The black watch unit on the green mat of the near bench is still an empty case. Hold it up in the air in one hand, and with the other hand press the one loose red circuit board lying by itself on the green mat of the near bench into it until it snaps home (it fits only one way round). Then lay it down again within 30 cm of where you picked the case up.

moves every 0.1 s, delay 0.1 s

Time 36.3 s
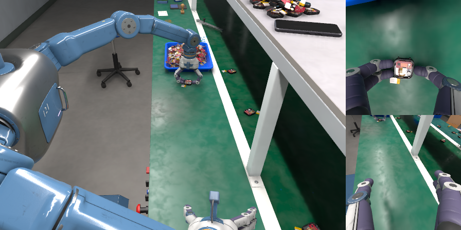C538 R525636335527558576596484478126t500425646i512574647m488574647e434561300 L516673540498600500598502481035t500527629i512475631m488475631e446585505

Lt500501499i500501499m500501499
L494500499t500498498i500502498m500503498
Lt500495498i500504498m500504498
Lm500505498
Lt500494499i500505499m500506499
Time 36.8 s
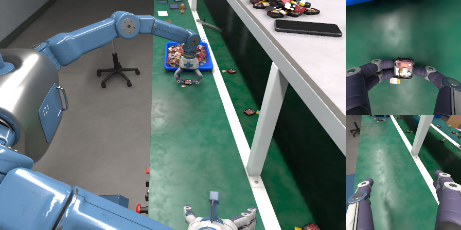C538 R524636335527558576596484478126t500425646i512574647m488574647e434561300 L516673540498600500598502481034t500527628i512475630m488476630e446585505

Li500506499
hold
L493500500t500494498
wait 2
R498497505502501503500t500511500i500488500m500488500 L492494497
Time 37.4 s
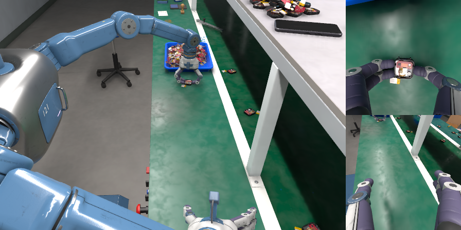C538 R524636335527558576596484478126t500425646i512574647m488574647e434561300 L516673540498600500598502481033t500527629i512476630m488476631e446585505

R500495512503503506500t500512500 L491486495
R501493519505504509500t500511499i500489499m500489499 L490474491501502500500
R501492522507505511500t500508499i500490499m500490499 L490464487500505500500
R501491526508506513500t500506500i500489500m500489500 L492454482500510500500
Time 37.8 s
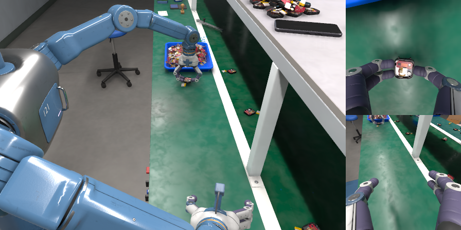C538 R526634343524556579596497473104t500438645i512559647m488559647e437559305 L515664536499600501597501477033t500527629i512476631m488476631e442575505

R502491527508506513500t500506500i500488500m500488500 L494449479500515500500
R501492529508506514500t500506500i500488500m500488500 L495448476500518500500
R501492529508506514500t500507500i500488500m500488500 L496452472500521500500
R501493529507505514500t500508500i500488500m500488500 L497467469500525500500
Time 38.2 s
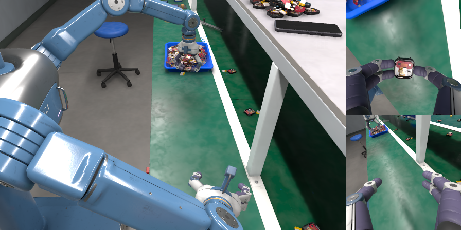C538 R527631355520552583592520466082t500446646i512545647m488545647e442557313 L514644526500600501588501453033t500527629i512476631m488476631e437561501

R501493528507505513500t500509500i500488500m500488500 L497484466500529501500
R500494529507505513500t500509500i500488500m500488500 L498493465500530501500
R500495529508505514500t500509500i500488500m500488500 L499494464499530500500
R499495529507504514500t500509500i500494500m500494500 L499493464499530500500
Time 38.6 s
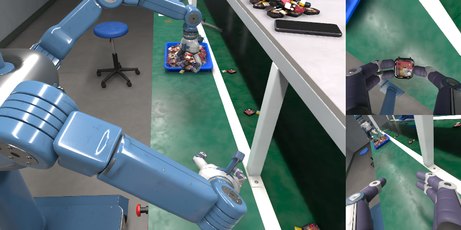C538 R528628368515547587583541463058t500456646i512531647m488531647e446556321 L515639512499600502561502421033t500527629i512476631m488476631e436554493

R498495530507504514500t500511500i500495500m500495500 L498493463499532500500
R498496530507504514500t500512500i500496500m500496500 L499493463500531499500
R498497530507504514500t500512500 L499494464499531499500
R497496531507503514500t500509498i500491498m500491498 L499493464499531500500
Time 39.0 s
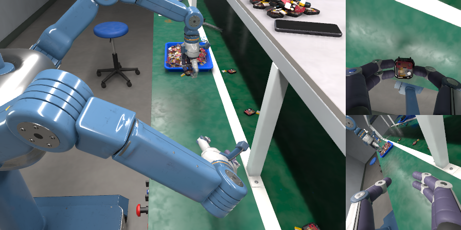C538 R528627379511543590573558463042t500468646i512526647m488526647e448556328 L516637498500600502526502403033t500527629i512476631m488476631e436550486

R497496530506503514500t500504500i500499500m500499500 L499493464499531500500
R496497530506503515500t500511497i500492498m500492498 L499493463500531500500
R495498530506503515500t500500501i500503501m500503501 L499494463500531500500
R495498531506503515500 L499493463499532500500
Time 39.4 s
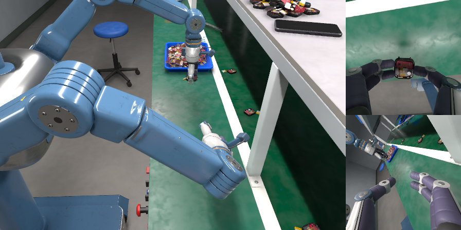C538 R527626392506537593557575466026t500478644i512521646m488521646e451557336 L517634483500600502481502402033t500527629i512476631m488476631e436547476

R495498530506502514500 L499493464499532500500
R494499529506502514500 L499494465499531500500
R493499530506502515500 L499494464499531500500
R492499531506502515500 L499493463499531499500
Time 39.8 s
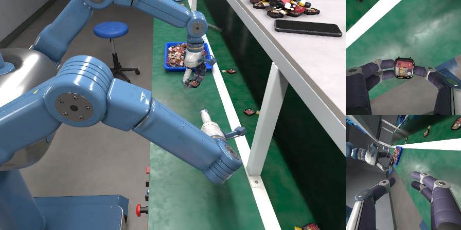C538 R525626406501529596535589472033t500474646i512525647m488525647e454559348 L517632466501600501435501424033t500527629i512476631m488476631e436545462

R492499530505501515500 L499493463499531499500
R491500530505501515500 L499493463499531500500
R491500529505501515500 L499493463499531500500
R491500525505501513500 L499494469499527500500
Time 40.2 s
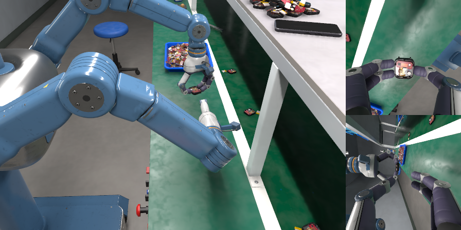C538 R522626419497523597514596478033t500474646i512525647m488525647e455562357 L518629450501600500409501459033t500527629i512476631m488476631e436545451

R492500521504500511500 L499495474499523500500
R493500516503500508500 L498496481499517500500
R494499510502500505500 L497497487499511500500
R496499505501500503500 L498498493
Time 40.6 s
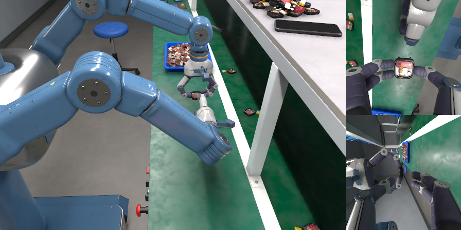C538 R520626426495518598502598482033t500474646i512525647m488525647e455564362 L519628442501600500401501484033t500527629i512476631m488476631e435546446

L498499497500502500500
hold
hold
L497499500
hold
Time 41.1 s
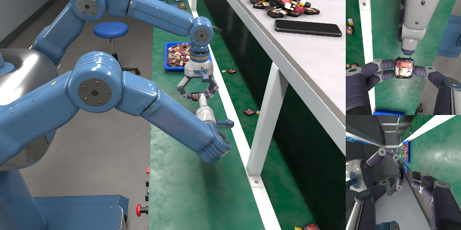C538 R519626426494518598501598482033t500474646i512525647m488525647e455564362 L519628441501600500401501486033t500527629i512476631m488476631e436547445

R496498500
hold
R496498500
hold
hold
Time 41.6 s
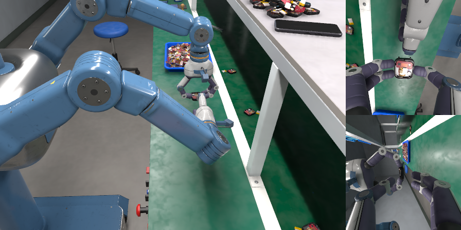C538 R519626426494518598501598482033t500474646i512525647m488525647e455563362 L519628441501600500401501486033t500527629i512476631m488476631e436547445

hold
R498499505
R498499510
R497500516
R497500519
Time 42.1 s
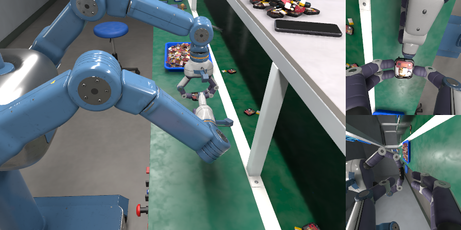C538 R519626428494518598501598482033t500474646i512525647m488525647e455564363 L519628441501600500401501486033t500527629i512476631m488476631e436547445

R497500519
R497499516501501499500
R497499512
R497498509
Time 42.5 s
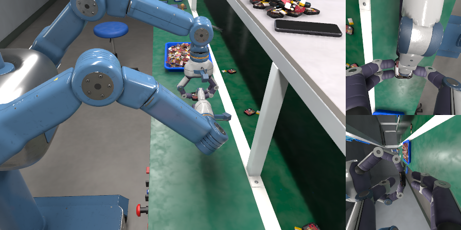C538 R519626436495517598501599483033t500474646i512525647m488525647e454565370 L519628441501600500401501486033t500527629i512476631m488476631e436547445

hold
hold
R497499500
hold
Rt500505500i500495500m500495500
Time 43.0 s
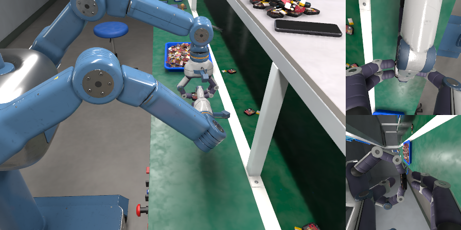C538 R519626437495517598501599483033t500474646i512525647m488525647e454565370 L519628441501600500401501486033t500527629i512476631m488476631e436547445

hold
Rt500506500i500495500m500495500
Rt500506500i500495500m500495500
Rt500505500i500495500m500495500
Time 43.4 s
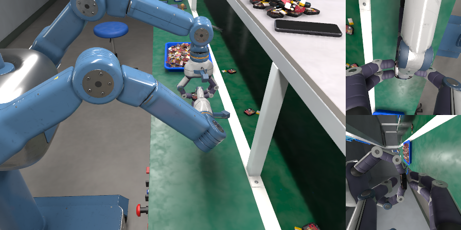C538 R519626437495517598501599483023t500479646i512520647m488520647e454565370 L519628441501600500401501486033t500527629i512476631m488476631e436547445

Rt500505500i500495500m500495500
Rt500505500i500495500m500495500
Rt500505500i500495500m500495500
Rt500505500i500495500m500495500
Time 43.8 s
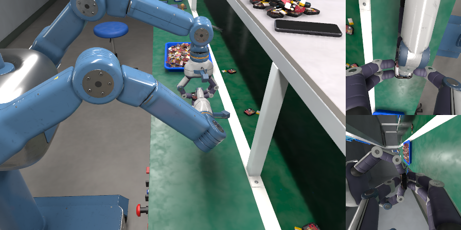C538 R519626437495517598501599483010t500486646i512514647m488514647e454565370 L519628441501600500401501486033t500527629i512476631m488476631e436547445

Rt500505500i500495500m500495500
Rt500505500i500499500m500494500
Rt500504498i500496498m500496498
Rt500516492i500486494m500487494
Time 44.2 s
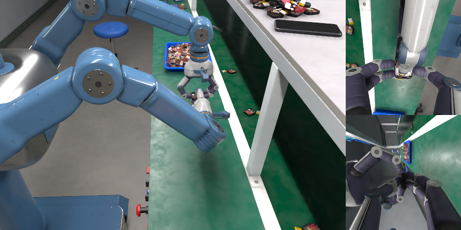C538 R519627437495517598501599483005t500490646i512512647m488511648e454565370 L519628441501600500401501486033t500527629i512476631m488476631e436547445

Rt500528481i500476487m500477487
Rt500536473i500469482m500470482
hold
Rt500534475m500470482
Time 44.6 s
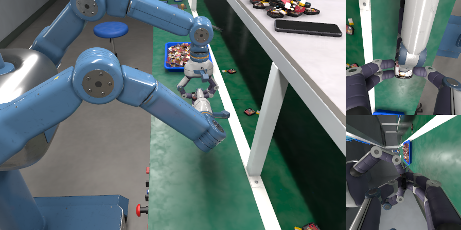C538 R519627438495517598501599483000t500493644i512510646m488509646e454565370 L519628441501600500401501486033t500527629i512476631m488476631e436547445

Rt500527483i500477488m500477488
Rt500510496i500492497m500492497
Rt500499500i500501500m500501500
Rt500497500i500503500m500503500
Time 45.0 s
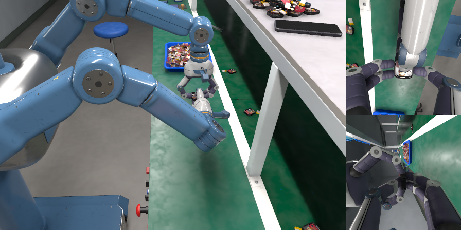C538 R519627437495517598501599483001t500492645i512510646m488510646e454565371 L519628441501600500401501486033t500527629i512476631m488476631e436547445

Rt500495500i500505500m500505500
Rt500482500i500517500m500517500
Rt500470501i500529500m500529500
Rt500471501i500527500m500528500
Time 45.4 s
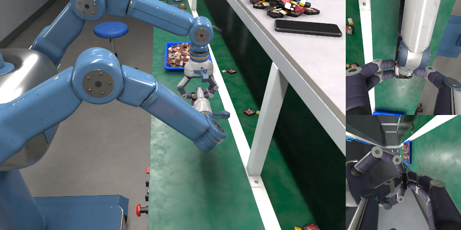C538 R519626437495517598501599483033t500475645i512525647m488525647e454565370 L519628441501600500401501486033t500527629i512476631m488476631e436547445

Rt500481500m500518500
hold
hold
hold
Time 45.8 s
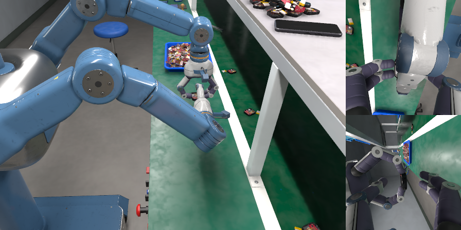C538 R519626437495517598501599483069t500456645i512543646m488542647e454565370 L519628441501600500401501486033t500527629i512476631m488476631e436547445

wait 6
R497499498
R498499491
R498498482 L497499501
R497498471500501500500 L497500506500499499500
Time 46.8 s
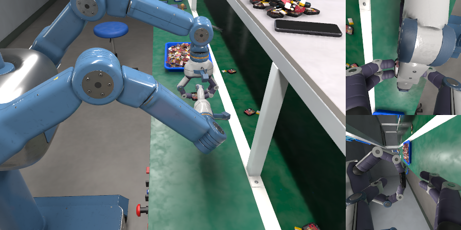C538 R519627435495517598501599483069t500456645i512543646m488542647e454565369 L519628441501600500401501486033t500527629i512476631m488476631e436547445

R494499463500503500500 L497501513500497499500
R490499456500507500500 L496502523500495500500
R485498453500511500500 L496504532500493500500
R481499451500514500500 L495506543500491500500
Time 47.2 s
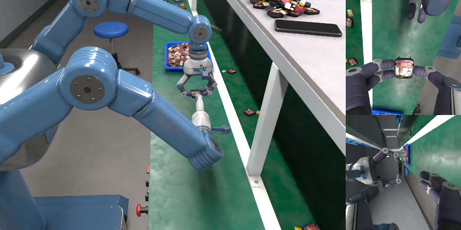C538 R516626416505517598499599483069t500456645i512543646m488542647e452557355 L518630451501600499402501479033t500527629i512476631m488476631e436545451

R480499454499515500500 L495506548501491499500
R481499458499513500500 L495507552501490500500
R484499466499511500500 L496507552501489500500
R489499475500508500500 L496508553501489500500
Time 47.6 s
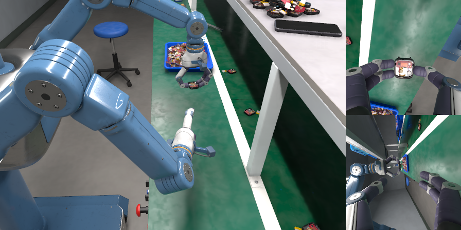C538 R510626400522517596497599483069t500456645i512543646m488542647e447550341 L517632468501600499406501467033t500527629i512476631m488476631e436544462

R492499483500506500500 L495508553501489499500
R495499491 L495508554501489499500
L495507554501489500500
L495507554501489500500
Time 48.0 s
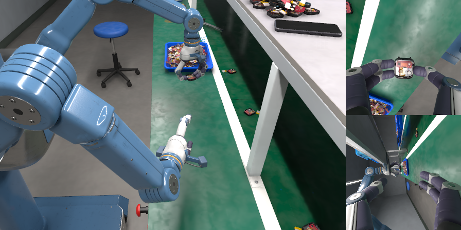C538 R508626394529517594495599484069t500456645i512543646m488542647e442548331 L516636490502600500412501453033t500527629i512476631m488476631e435547479

L495507553502489500500
L494508553502489500500
L494510552502490500500
L494517549501491500500
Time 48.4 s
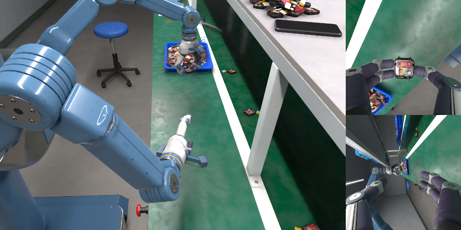C538 R508626394529517594495599484069t500456645i512543646m488542647e442548331 L514640512501600500420501440033t500527629i512476631m488476631e434552493

L495526543501492500500
R499500499 L495536537501493500500t500494499i500506497m500506497
L496541529501495500500
L496543522501496500500
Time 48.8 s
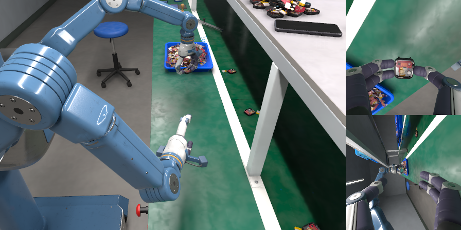C538 R508626394529517594495599484069t500456645i512543646m488542647e442548331 L513652529501600500427501432033t500527629i512476630m488477631e436562503

L498540515
L499534505501498499500
L501525496501499499500
L500514493
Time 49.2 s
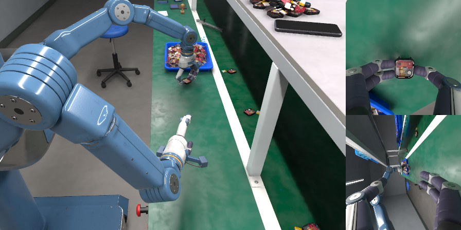C538 R508627394529517594495599484069t500456645i512543646m488542647e442548331 L515669533501600501429502430033t500527630i512477630m488477630e442575504

L499507494
hold
L496499499
hold
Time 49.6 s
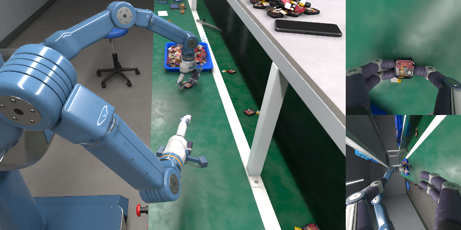C538 R508626394529517594495599484069t500456645i512543646m488542647e442548331 L515672532501600501429502430033t500527630i512477630m488477630e443576503

hold
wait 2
R499499499
R499499498
Lt500493497i500504499m500504499
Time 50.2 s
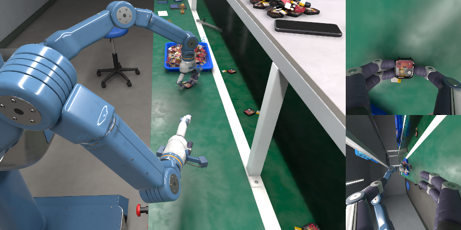C538 R508626394529517594495599484069t500456645i512543646m488542647e442548331 L515672531502600501429502430033t500527630i512477630m488477630e443576503

hold
hold
hold
hold
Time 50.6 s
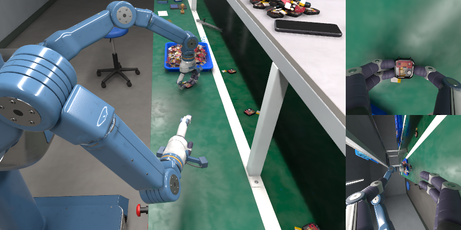C538 R508626394529517594495599484069t500456645i512543646m488542647e442548330 L515672531502600501429502430033t500527630i512476630m488477630e443576503

hold
L496500501
L496501501
L496502500
L496502500
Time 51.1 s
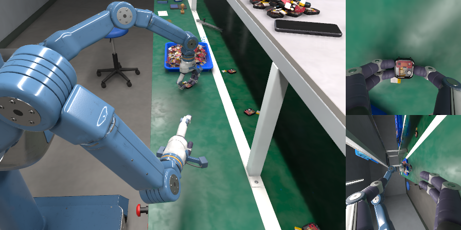C538 R508626394529517594495599484069t500456645i512543646m488542647e442548330 L515672532501600501429502430033t500527630i512476630m488477631e443576503

L496502500
R498499500 L496498500
hold
hold
